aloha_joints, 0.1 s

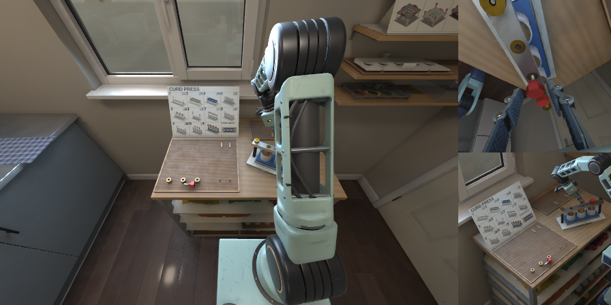R joints -8 35 -10 92 -24 72 -48, 487 -116 1060, -27 -47 -84, 86 -51 0, 49. Torso joints 428. Base. Camera -2 136 1561, 65 0 -76, 1 -100 0
[-0.148, 0.613, -0.167, 1.610, -0.412, 1.259, -0.843, 0.35, 0.428, 0.000, 0.000, 0.000]

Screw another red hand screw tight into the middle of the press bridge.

[-0.058, 0.524, -0.134, 1.685, -0.327, 1.145, -0.930, 0.35, 0.428, 0.000, 0.000, 0.000]
